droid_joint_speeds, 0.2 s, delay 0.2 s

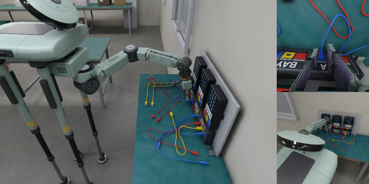R joints -60 101 90 87 -93 -81 -40, 822 168 73, 21 5 -98, -23 97 0, 21. Torso joints 618. Base. Camera 673 -767 777, -15 79 -59, 99 17 -2

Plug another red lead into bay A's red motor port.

[-0.48, 0.19, -0.02, 0.32, -0.11, -0.18, -1.26, 0.83, 0.006, 0.000, 0.000, 0.00]
